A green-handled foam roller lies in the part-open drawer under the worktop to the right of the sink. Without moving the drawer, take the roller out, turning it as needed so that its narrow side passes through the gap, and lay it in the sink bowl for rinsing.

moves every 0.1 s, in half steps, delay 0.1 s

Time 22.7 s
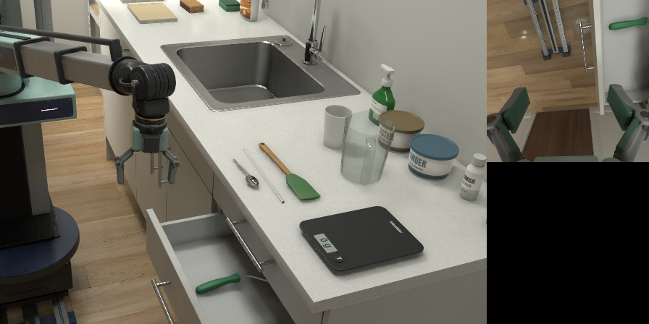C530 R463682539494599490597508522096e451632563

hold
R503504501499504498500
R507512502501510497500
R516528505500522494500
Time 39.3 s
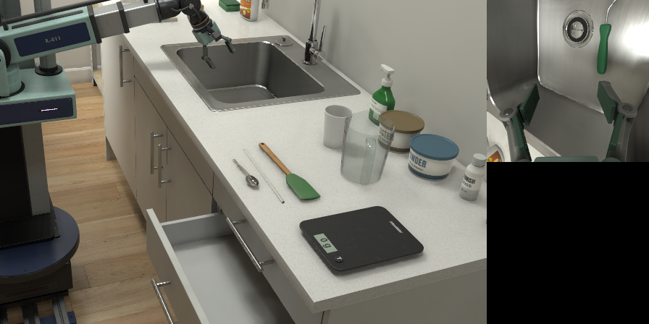C530 R501692752553584514429553454075e449651738

R484466495503500484500
R491482497
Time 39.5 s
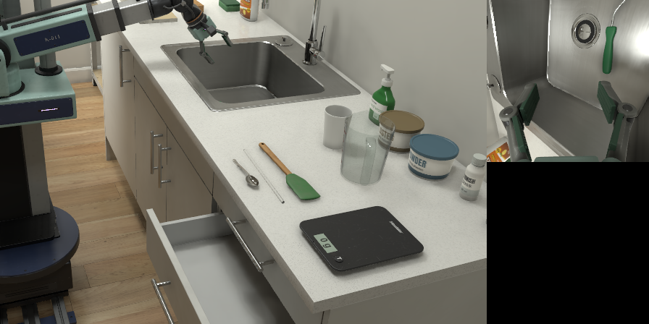C530 R499688751559579515433558455075e443649737

R495492497501500496500
hold
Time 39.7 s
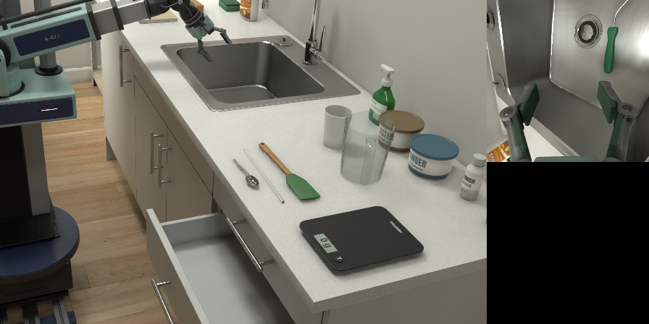C530 R498687751560578516434560455075e441649736

R500500500
hold
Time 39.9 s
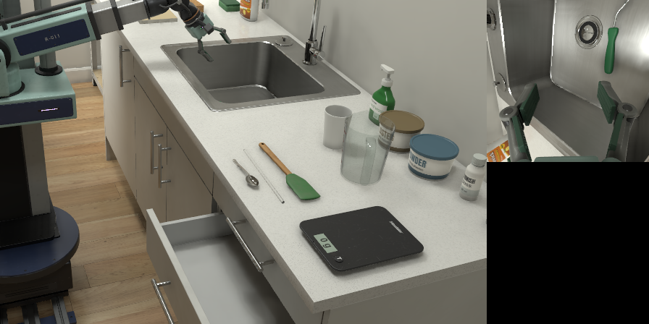C530 R498686751561578516434561455075e440649736

hold
hold
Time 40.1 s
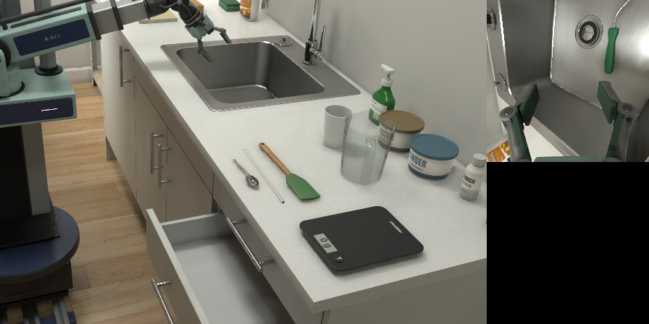C530 R498686751561578516434561455075e440649736

hold
hold
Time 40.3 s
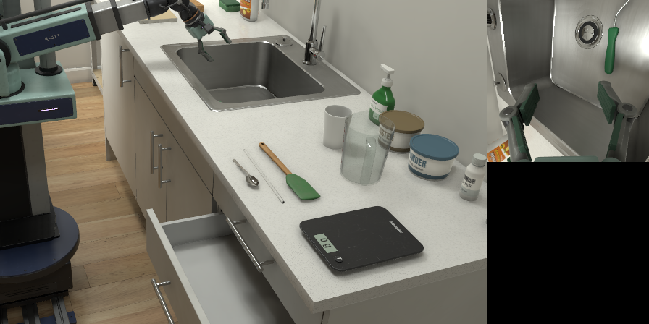C530 R498686751561578516434561455075e440649736

hold
hold
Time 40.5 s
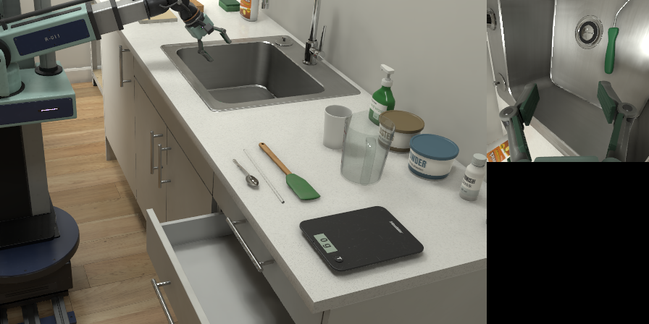C530 R498686751561578516434561455075e440649736

done
